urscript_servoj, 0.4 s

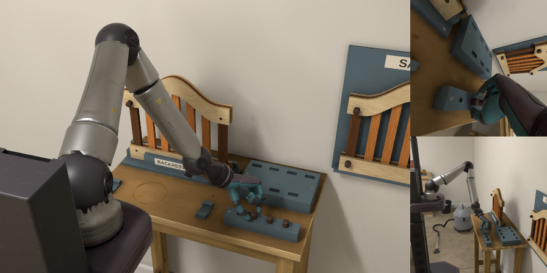R joints -13 66 -32 111 43 -20 -22, 463 -235 851, -24 -47 -85, 89 -46 0, 17, tips 15 24 124, 15 68 125, 7 43 74, -10 41 66, -21 39 60. Torso joints 784. Base. Camera -539 -475 1761, 79 29 -54, 34 -94 -2
servoj([-0.2223, 1.1530, -0.5554, 1.9447, 0.7450, -0.3554, -0.3898])
rq_move(210)
set_thumb([0.015, 0.024, 0.124])
set_index([0.015, 0.068, 0.125])
set_middle([0.007, 0.043, 0.074])
set_ring([-0.010, 0.041, 0.066])
set_little([-0.021, 0.039, 0.060])
set_torso([0.784])
set_base([0.000, 0.000, 0.0000])

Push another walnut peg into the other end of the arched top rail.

servoj([-0.2232, 1.1619, -0.5533, 1.9387, 0.7491, -0.3564, -0.3878])
rq_move(231)
set_thumb([0.015, 0.029, 0.125])
set_index([0.015, 0.061, 0.125])
set_middle([0.007, 0.044, 0.074])
set_ring([-0.010, 0.041, 0.065])
set_base([0.000, 0.000, 0.0002])
